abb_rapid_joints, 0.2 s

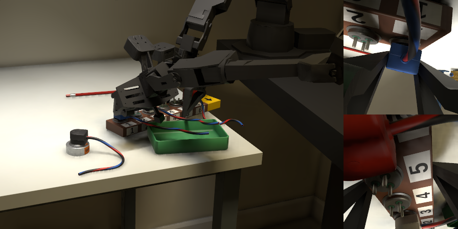R joints 41 28 111 -10 24 20, 412 -182 18, 28 15 -95, -50 87 -1, 60. L joints 49 72 32 16 24 -24, 544 -115 49, 44 -68 -59, 85 52 5, 27. Camera 698 930 451, -23 -90 -36, -97 23 3
T_ROB_R: MoveAbsJ [41.0,28.1,110.7,-10.3,23.5,19.9], vmax, fine, tool0;
T_ROB_R: g_MoveTo 59.8;
T_ROB_L: MoveAbsJ [48.6,71.7,31.7,16.5,23.7,-23.6], vmax, fine, tool0;
T_ROB_L: g_MoveTo 27.5;

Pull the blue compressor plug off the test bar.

T_ROB_R: MoveAbsJ [41.1,28.1,110.7,-10.3,23.5,19.8], vmax, fine, tool0;
T_ROB_R: g_MoveTo 55.3;
T_ROB_L: MoveAbsJ [47.8,71.7,31.7,23.1,24.6,-27.9], vmax, fine, tool0;
T_ROB_L: g_MoveTo 23.0;
